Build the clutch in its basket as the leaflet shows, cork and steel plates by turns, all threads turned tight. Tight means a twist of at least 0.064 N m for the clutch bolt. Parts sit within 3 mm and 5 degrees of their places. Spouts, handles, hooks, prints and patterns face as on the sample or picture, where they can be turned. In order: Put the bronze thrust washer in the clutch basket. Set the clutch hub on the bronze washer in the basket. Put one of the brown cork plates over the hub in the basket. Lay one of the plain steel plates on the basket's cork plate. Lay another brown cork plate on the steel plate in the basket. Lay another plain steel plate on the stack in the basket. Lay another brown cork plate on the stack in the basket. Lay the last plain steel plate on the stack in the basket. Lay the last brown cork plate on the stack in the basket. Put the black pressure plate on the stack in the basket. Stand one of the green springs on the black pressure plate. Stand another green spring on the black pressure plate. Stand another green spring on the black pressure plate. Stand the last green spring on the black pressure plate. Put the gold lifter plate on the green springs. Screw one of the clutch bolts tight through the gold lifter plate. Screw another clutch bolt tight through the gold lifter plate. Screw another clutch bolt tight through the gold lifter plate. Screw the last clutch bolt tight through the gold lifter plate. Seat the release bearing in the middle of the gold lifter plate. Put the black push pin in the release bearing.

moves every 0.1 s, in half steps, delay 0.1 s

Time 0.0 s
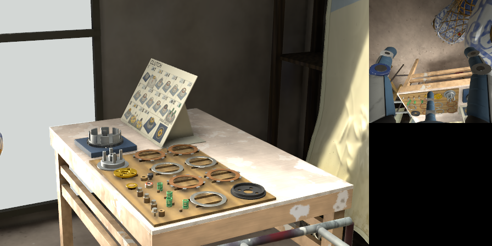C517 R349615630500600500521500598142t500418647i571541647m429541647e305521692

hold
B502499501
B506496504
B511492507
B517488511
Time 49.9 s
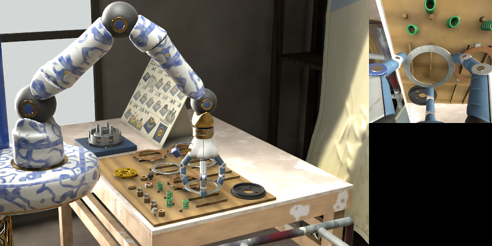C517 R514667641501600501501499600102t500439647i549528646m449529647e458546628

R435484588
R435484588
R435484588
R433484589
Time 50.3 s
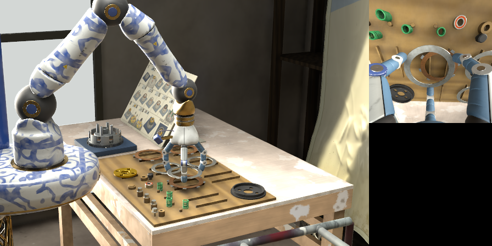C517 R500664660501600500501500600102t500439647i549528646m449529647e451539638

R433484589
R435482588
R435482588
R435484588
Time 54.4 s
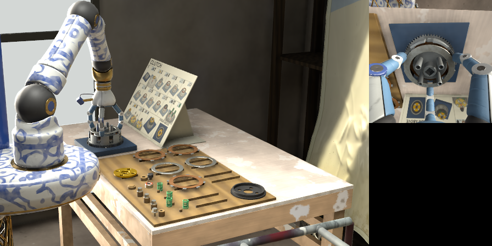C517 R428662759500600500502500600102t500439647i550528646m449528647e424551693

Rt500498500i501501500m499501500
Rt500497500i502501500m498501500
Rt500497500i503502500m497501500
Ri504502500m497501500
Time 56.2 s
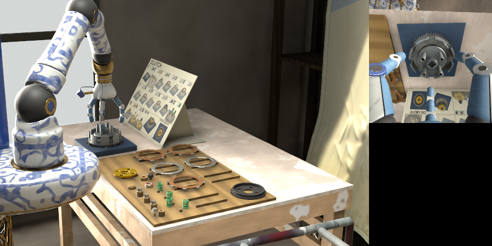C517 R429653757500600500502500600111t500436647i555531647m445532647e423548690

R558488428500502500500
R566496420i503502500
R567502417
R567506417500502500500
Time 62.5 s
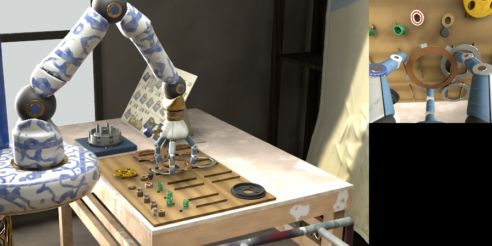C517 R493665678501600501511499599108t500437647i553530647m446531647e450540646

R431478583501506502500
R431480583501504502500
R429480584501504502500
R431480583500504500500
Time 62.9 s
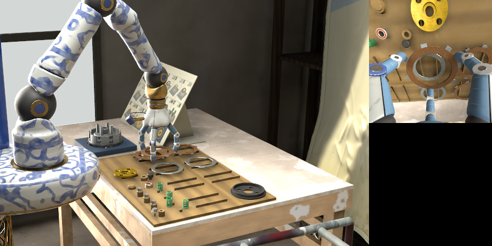C517 R478660696500600500515499599108t500437647i553530647m446531647e442536655

R432478585500504500500
R431480583501504502500
R431480583501506502500
R431480583
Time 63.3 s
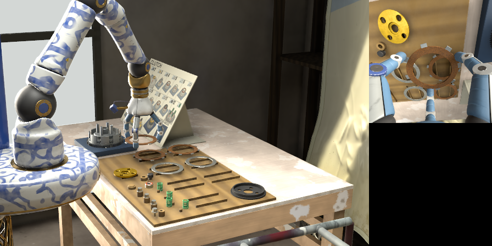C517 R463656714500600500519500598108t500437647i553530647m446531647e434535663

R432480585500504500500
R432482585502506499500
R432484585502506501500
R431488583501504502500
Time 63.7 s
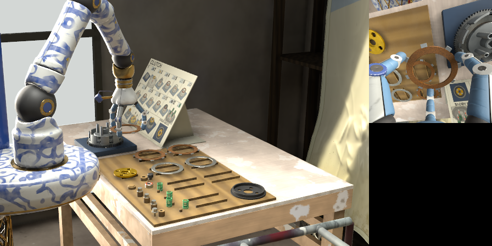C517 R448652732501600500523500597108t500437647i553530647m446531647e428536672

R432492585501504502500
R431498583502504499500
R440504572502504499500
R452514556
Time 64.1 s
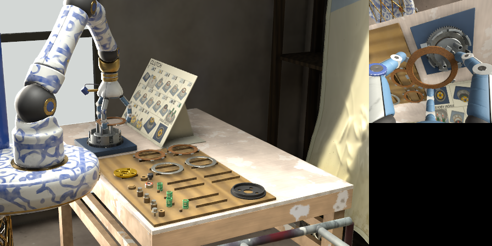C517 R434651750500600500526500597108t500437647i553530647m446531647e424541682

R470526538501502502500
R482536522
R491536511502500499500
R495530506
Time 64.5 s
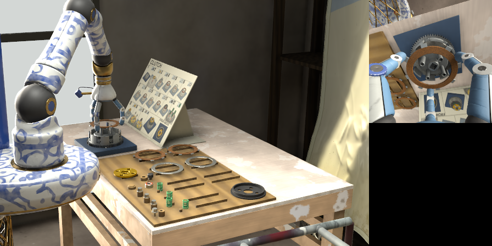C517 R428657757500600499527501596108t500437647i553530647m446531647e421547690

R500516500
hold
hold
hold
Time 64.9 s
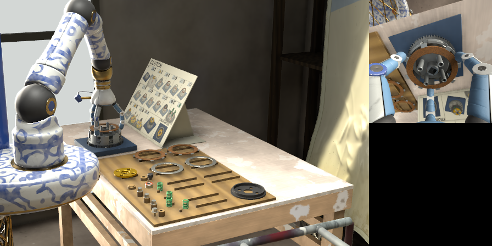C517 R428660757500600500527500596108t500437647i553530647m446531647e421549692

hold
R500500500
hold
Rm507498500
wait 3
R501500502
R499502502
R498506501
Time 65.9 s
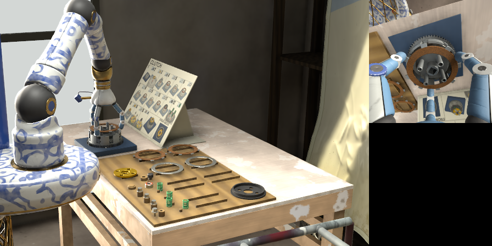C517 R428660758500600500527500596108t500437647i554530647m446531646e422549692

R500506500
R502506499
hold
hold
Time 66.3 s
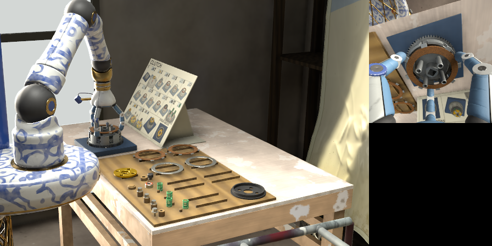C517 R428662758500600500527500596108t500437647i554530647m446531646e422550692

Rt500502500i496499500m503499500
Rt500501500i499500500m500500501
Rt500499500i501501500m499500500
Rt500498500i502501500m499501500
Rt500497500i502501500m499501500
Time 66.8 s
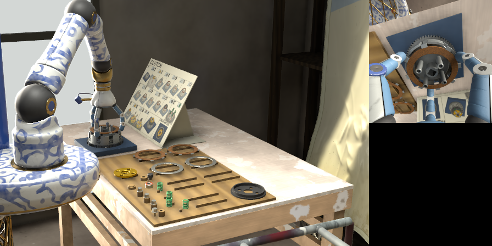C517 R428662758500600500527500596110t500437647i555531647m445532647e422550692

Rt500497500i503501500m498502500
Rt500497500m497502500
Ri502501500m498501500
hold
hold
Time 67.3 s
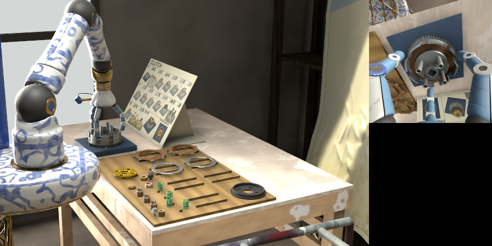C517 R428662758500600500527500596117t500433647i558533647m442534647e422550692

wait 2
R500488500
R501474498
R510458493
R527452486t500499500i501501500m499500500
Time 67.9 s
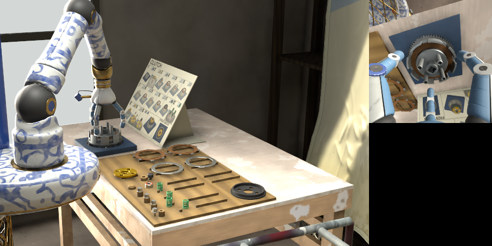C517 R428658757500600500527500596117t500433647i558533647m442534647e421549691

R554466471
R577486458
R590500452
R594502451
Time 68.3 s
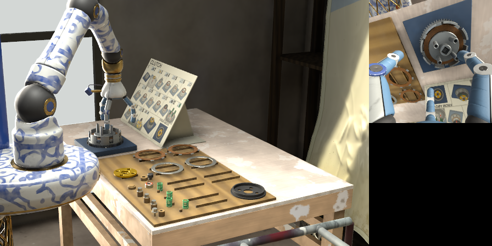C517 R441652751500600501527499596119t500432647i558533647m442534647e425544685

R596506450
R596510450
R596514450
R594514451
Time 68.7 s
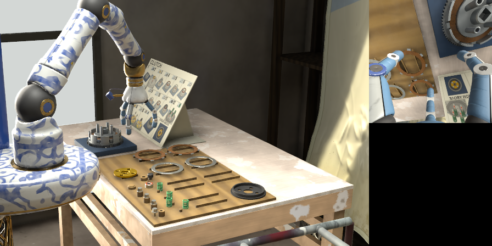C517 R461654740500600501527500596119t500432647i558534647m442534647e434544679

R594514451
R594514451
R594516451
R594516451
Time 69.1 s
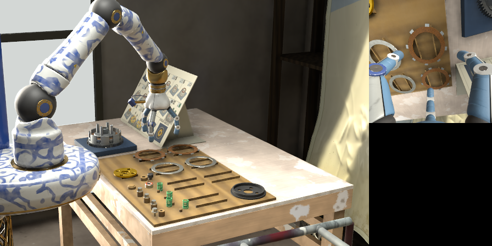C517 R481657730500600500527500596119t500432647i558534647m442534647e443547674

R594516451
R594514451
R592514452
R589516455
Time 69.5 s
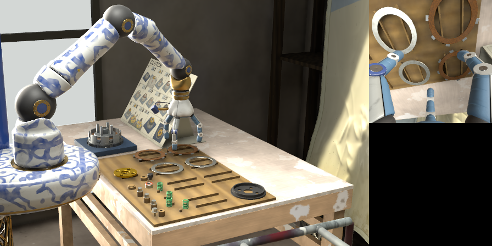C517 R501661719500600500527500596119t500432647i558534647m442534647e453552670

R576520461
R558522470
R533524484
R512524492
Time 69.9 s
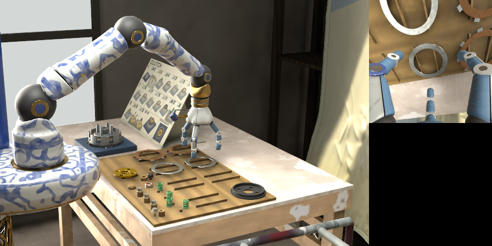C517 R516665712500600500527500596119t500432647i558534647m442534647e462560666

R501516498
R500506500
hold
hold
hold
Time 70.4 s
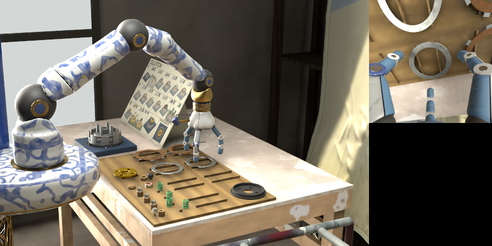C517 R517668711500600500527500596119t500432647i558534647m442534647e463562666

R500506500
R500516500
R500526500
R500530500
R500528500
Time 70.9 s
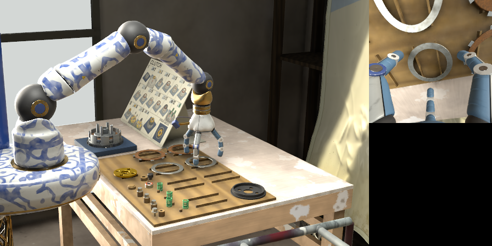C517 R517671711500600500527500596119t500432647i558534647m442534647e464564667

R499522498
hold
R500502500
hold
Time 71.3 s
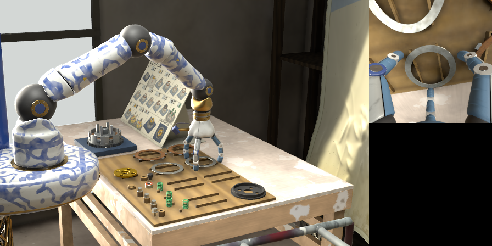C517 R516676711500600500527500596119t500432647i559534647m442534647e465566668

Rt500506500i496498500m504498500
hold
Ri496498500m504498500
Ri495497500m505497500
Rt500502500
Rt500502500i495497500m505497500
Rt500503500i495497500m505497500
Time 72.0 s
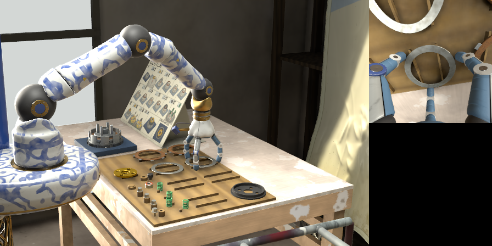C517 R516676711500600500527500596107t500437647i554531646m447530646e465566668

Rt500503500i495497500m505497500
Rt500503500i495497500m505497500
Rt500499500i498499501m501499501
Rt500503501i494497501m506497501
hold
Rt500504500
Ri494497500m506497500
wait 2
R500488500
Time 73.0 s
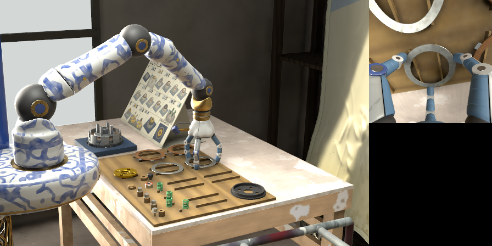C517 R517676711500600501527499596101t500440647i550529646m451528647e465566668

R496474501
R480460510
R458454521
R431458535
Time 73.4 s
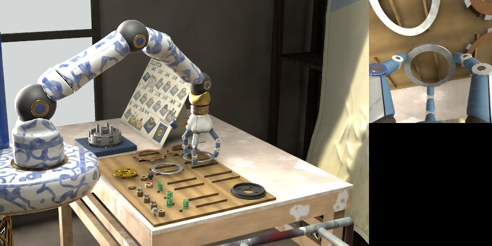C517 R514670713500600501527499596101t500440647i550529646m451528647e463563667

R411466545
R403472552
R403474552
R403474552
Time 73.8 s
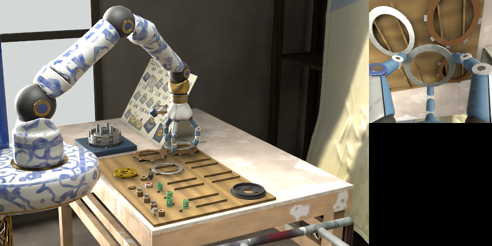C517 R495663722501600500527499596101t500440647i550529646m451528647e453553671

R401472553
R401472553501502502500
R401474553
R403474552
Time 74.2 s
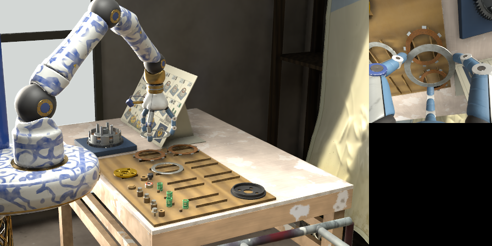C517 R474657734501600501528499596101t500440647i550529646m451528647e442547675

R403474552
R400478551
R401484553
R399490553
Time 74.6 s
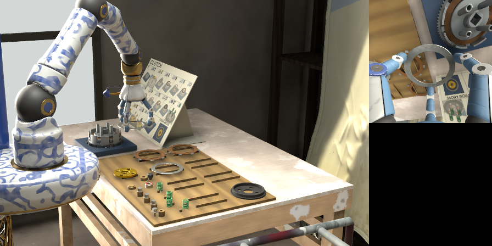C517 R453652745500600501528499596101t500440647i550529646m451528647e432544680

R401496553i495496500m505496500
R413502545
R430512538
R451526525
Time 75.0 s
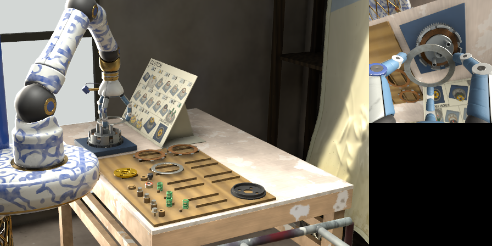C517 R434652755500600500528500596101t500439647i550528646m450528647e424545686

R470536517
R486536508
R494530502500500500500
R499518498
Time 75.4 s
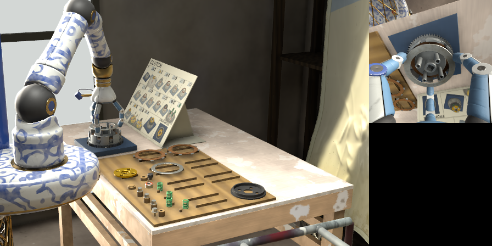C517 R428659759500600500528500596101t500439647i550528646m450528647e421549692

hold
hold
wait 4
R501500502
R504500505
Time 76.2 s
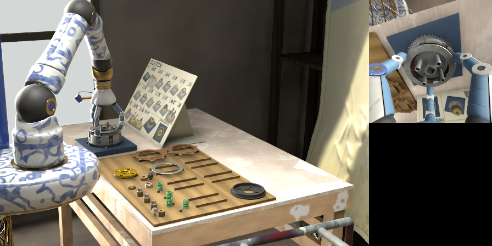C517 R428661758500600500528500596101t500439647i550528646m450528647e421550692

R506500505
R502502501
R500504500
R500504500
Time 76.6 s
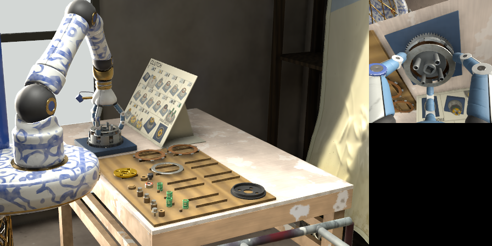C517 R428661759500600500528500596101t500439647i550528646m450528647e422551693

R500504500
hold
Rt500502500i497499500m502499500
Rt500501500i500500501m500500501
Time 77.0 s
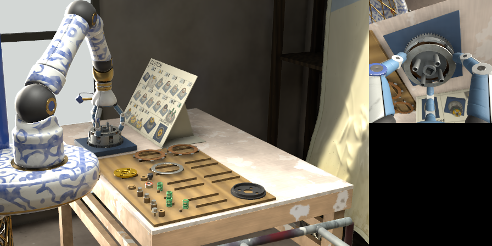C517 R428662759500600500528500596101t500439647i550528646m450528647e422551693

Rt500499500i501500500m499501500
Rt500498500i502501500m499501500
Rt500497500i502501500m498501500
Rt500497500i503501500m497501500
